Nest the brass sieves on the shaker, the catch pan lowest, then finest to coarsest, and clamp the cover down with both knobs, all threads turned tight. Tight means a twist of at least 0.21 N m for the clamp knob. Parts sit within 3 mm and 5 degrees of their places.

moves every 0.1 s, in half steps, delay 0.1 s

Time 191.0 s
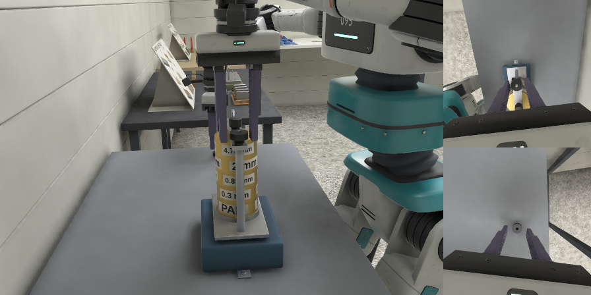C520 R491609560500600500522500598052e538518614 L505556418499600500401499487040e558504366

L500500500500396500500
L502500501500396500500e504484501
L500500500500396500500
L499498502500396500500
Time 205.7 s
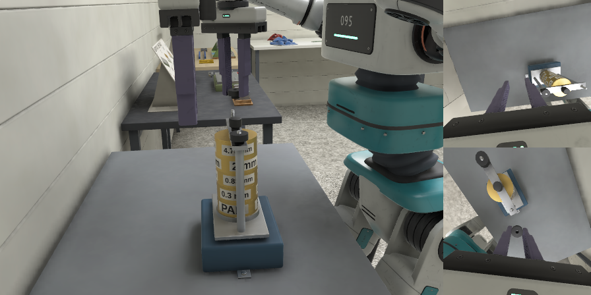C520 R506548469501600501417500555030e503489543 L487539393500600500494500600044e555496371

R477500414499486502500
R478522440497494501500
R485530469497498501500
R492520491
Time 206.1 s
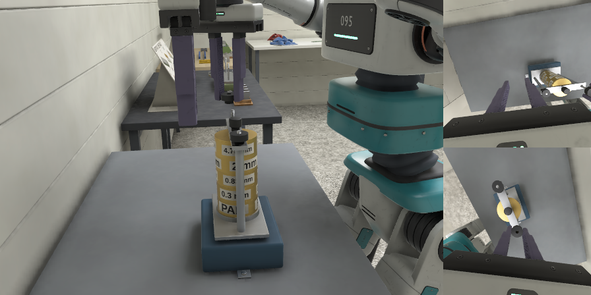C520 R502548450501600501410500544030e505489525 L487539393500600500494500600044e555496371

hold
hold
hold
R506500513
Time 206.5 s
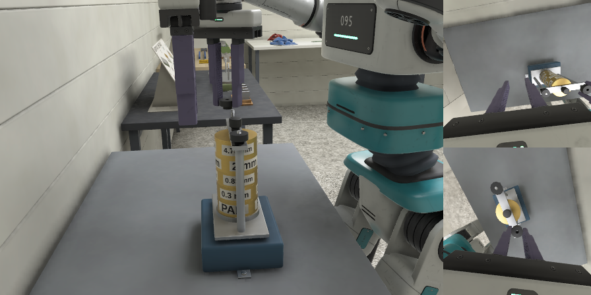C520 R501549450500600500410500544030e505491524 L487539393500600500494500600044e555496371

R512502525
R512504525
R509508518
R506514508
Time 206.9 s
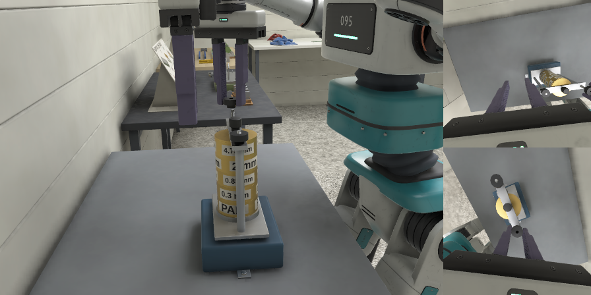C520 R503550454500600500410500544030e504490529 L487539393500600500494500600044e555496371

R501518503
R500522500
R500524500
R500514500
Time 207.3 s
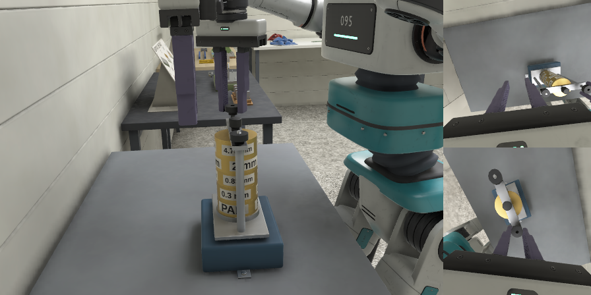C520 R504554455500600500410500544030e503492530 L487539393500600500494500600044e555496371

R500504500
hold
hold
R500500500500544500500
R500500500500588500500e508478503
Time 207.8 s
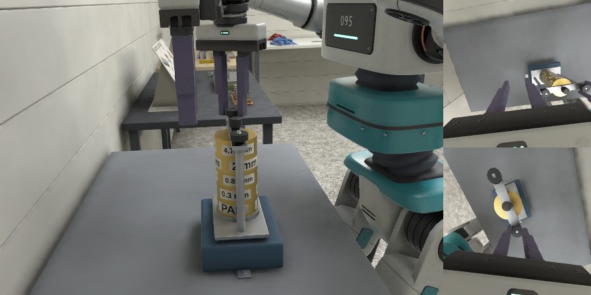C520 R504555455500600500410500544030e503493530 L487539393500600500494500600044e555496371

R500500500500600500500
R499500502500602500500
R499500502500602500500
R499500502500602500500
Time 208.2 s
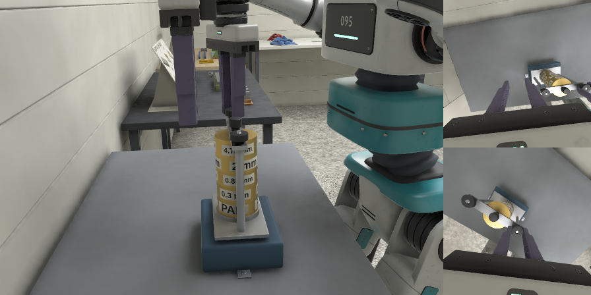C520 R504555455500600500462500593030e504489530 L487539393500600500494500600044e555496371

R499500502500602500500e510476501
R499500502500602500500
R499500502500604500500
R499500504500604500500
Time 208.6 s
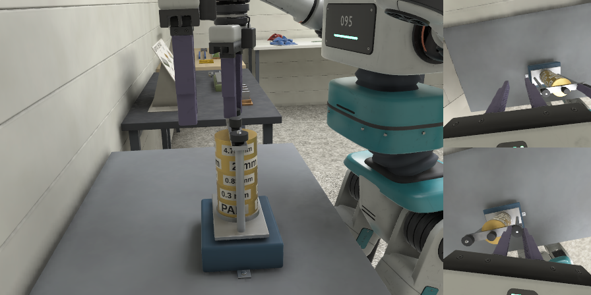C520 R504555454500600500539500592030e506485530 L487539393500600500494500600044e555496371

R499500504500602500500e513474498
R499500504500602500500
R499500504500602500500
R499500504500602500500
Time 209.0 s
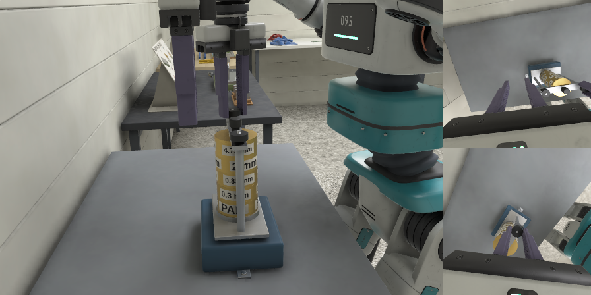C520 R504556454500600500589500546030e509480529 L487539393500600500494500600044e555496371

R501500504500602500500e520470496
R501498504500602500500
R501498504500602500500
R501498504500604500500
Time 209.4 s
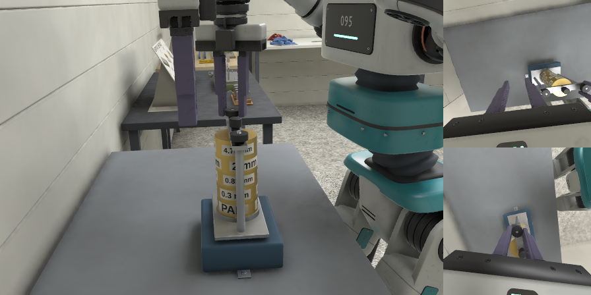C520 R504556454500600500592500460030e513474528 L487540393500600500494500600044e555496371

R501498504500604500500
R501498503500602500500e527470488
R501498503500602500500
R503498503500602500500
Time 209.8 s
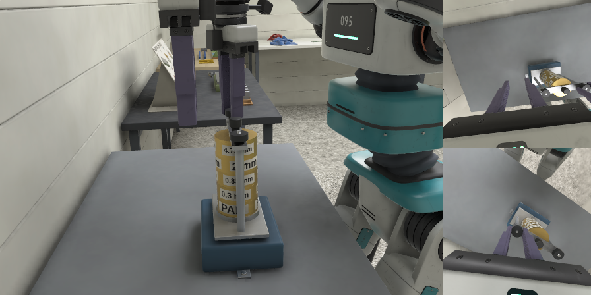C520 R504556455500600500536500407030e518468526 L487539393500600500494500600044e555496371

R503498503500602500500 L500500500
R503498503500602500500
R501498503500602500500e536474481
R502498501500602500500e525484488
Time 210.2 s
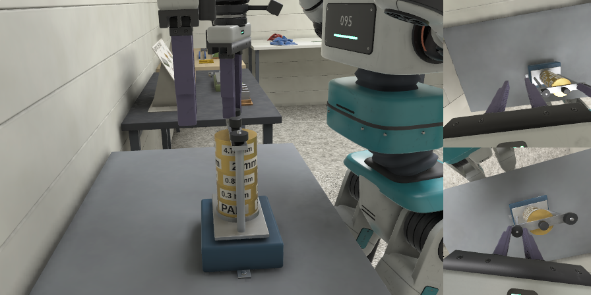C520 R504556455500600500468500405030e524463523 L487539393500600500494500600044e555496371

R502498501500602500500e505498498
R502498501500596500500
R502498501500558500500
R502498501500520500500
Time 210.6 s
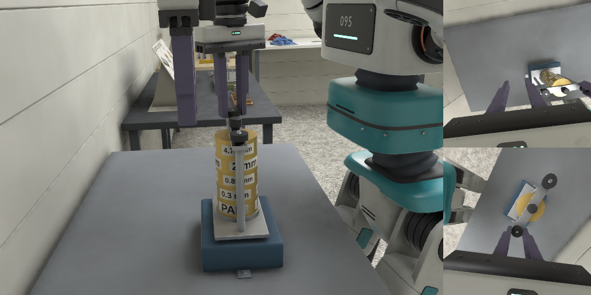C520 R504556455500600500407500463030e528461520 L487539393500600500494500600044e555496371

hold
hold
R502498501500498500510
hold
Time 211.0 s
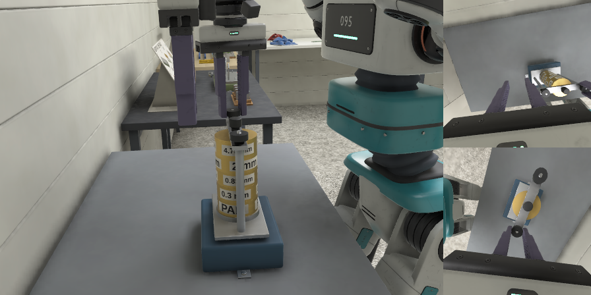C520 R504556455500600500404500472030e529460520 L487539393500600500494500600044e555496371

hold
hold
hold
hold
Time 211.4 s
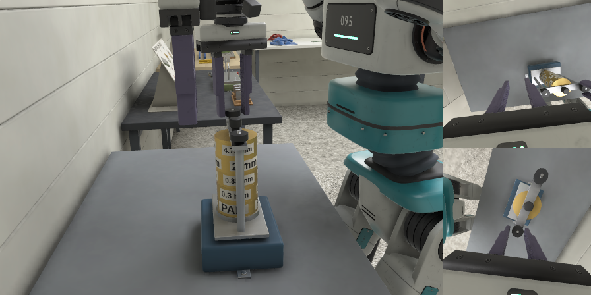C520 R504555455500600500404500471040e529460520 L487539393500600500494500600044e555496371

R498500499500492500500
R500500500500456500500
R500500500500416500500
R500500500500398500500
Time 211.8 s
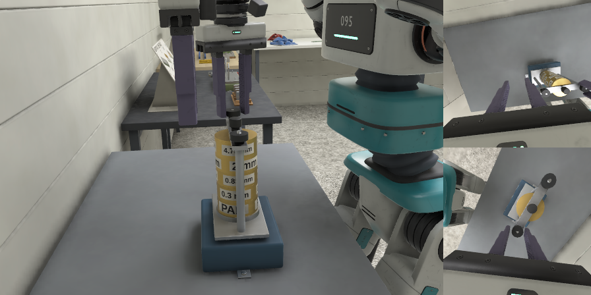C520 R504555455500600500414500449040e527461521 L487539393500600500494500600044e555496371

R498500499500396500500
R499500502500396500500
R500500500500396500500
R500502500500398500500
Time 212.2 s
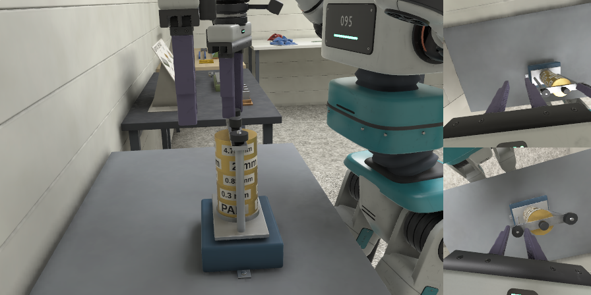C520 R504555455500600500467500405040e520466525 L487539393500600500494500600044e555496371

R500502500500398500500
R500500500500396500500
R500500500500396500500
R500500500500396500500
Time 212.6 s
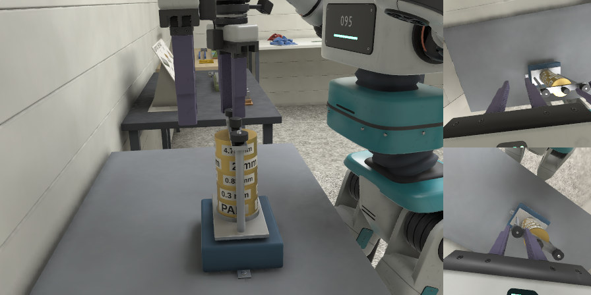C520 R504555455500600500554500416040e514473528 L487539393500600500494500600044e555496371

R500500500500396500500e485520506
R500500500500396500500
R500500500500396500500
R500500500500396500500
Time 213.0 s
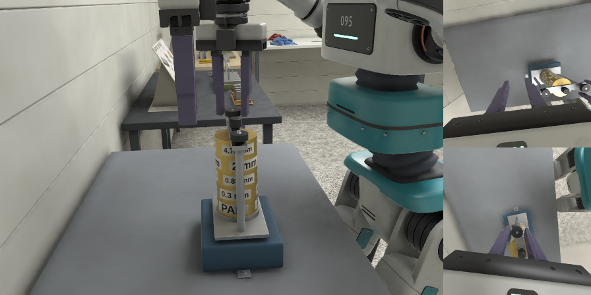C520 R504555455500600500598500481040e510478529 L487539393500600500494500600044e555496371

R501500498500396500500
R500500500500396500500
R500502500500396500500e491518501
R500502500500396500500
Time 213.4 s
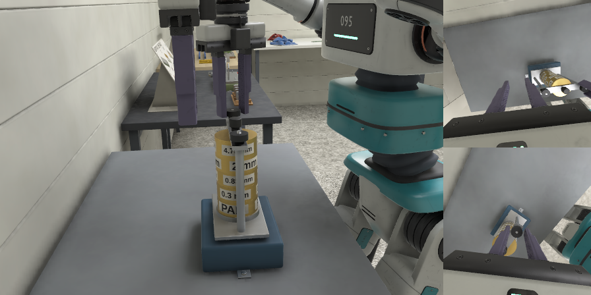C520 R504555455500600499582501558040e506484530 L487539393500600500494500600044e555496371

R500500500502396501500
R500500500502396501500
R500500500500396500500
R500500500500396500500
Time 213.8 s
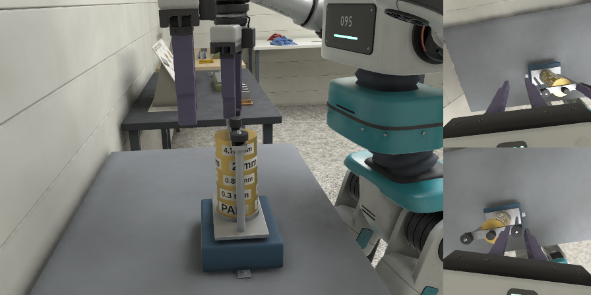C520 R504555455500600500515500599040e504489530 L487539393500600500494500600044e555496371

R500500500500396500500e495512496
R500500500502396501500
R500500500502404501500
R502502501500442500500
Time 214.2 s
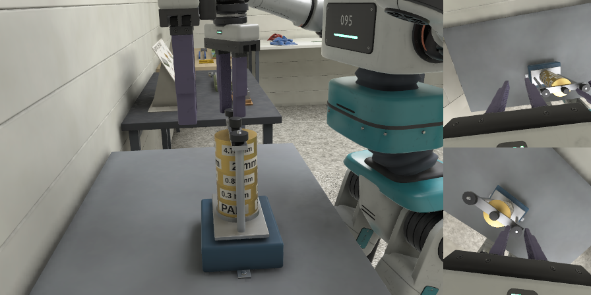C520 R504555455500600500440500580040e503492530 L487539393500600500494500600044e555496371

R500500500500480500500
hold
R500500500500500500460
hold
R500500500
